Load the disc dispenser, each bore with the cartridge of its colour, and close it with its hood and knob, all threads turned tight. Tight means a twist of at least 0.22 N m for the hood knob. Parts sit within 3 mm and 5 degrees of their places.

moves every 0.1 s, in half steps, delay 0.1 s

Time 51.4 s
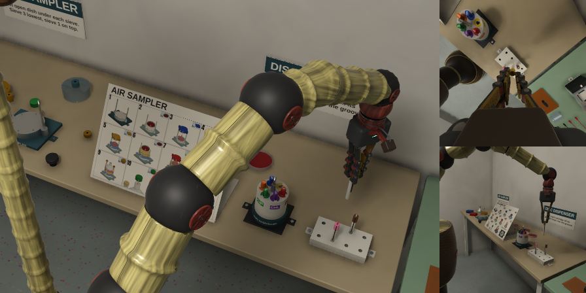C543 R599767510500600500587500550013e528657443

R386498557501400502500
R389496554501402502500
R395498552500406500500
R413510543500420500500
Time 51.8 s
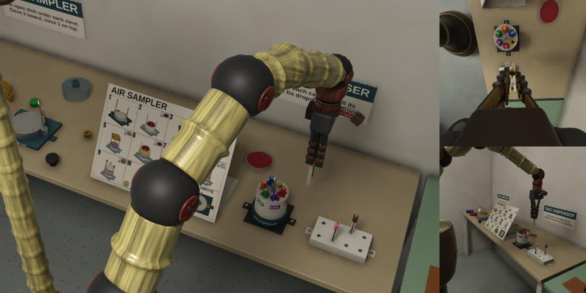C543 R576767523500600499532501595013e516653448

R436524530501434502500
R467538514501456502500
R489542503501474502500
R499532496
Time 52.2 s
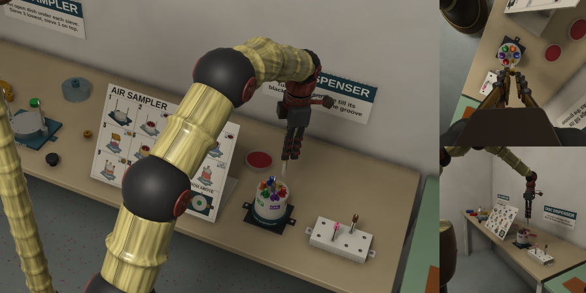C543 R562772530501600499484501599013e510654452

R501516496502496499500
Re508506514
R499498496
hold
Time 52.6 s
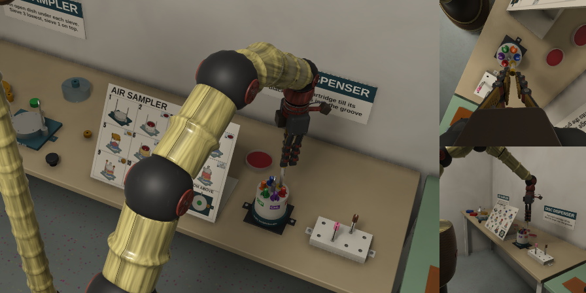C543 R562777530500600499478501598013e511655454

hold
hold
hold
R503494495
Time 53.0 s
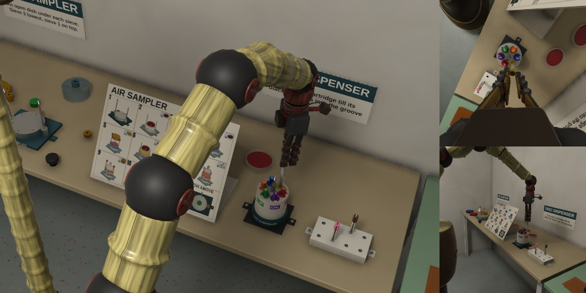C543 R562777530500600499479501598013e511655454

hold
hold
hold
R499502496
R499506496
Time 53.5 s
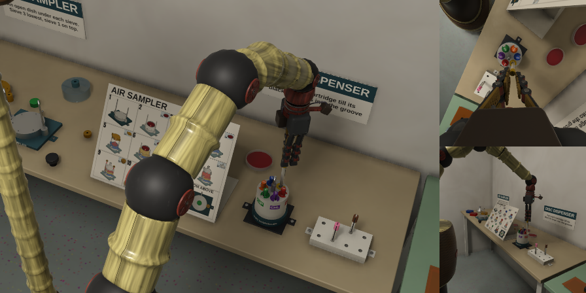C543 R562777530500600499479501598013e511655454

R499514496
R499520496
R499536496
R501552498
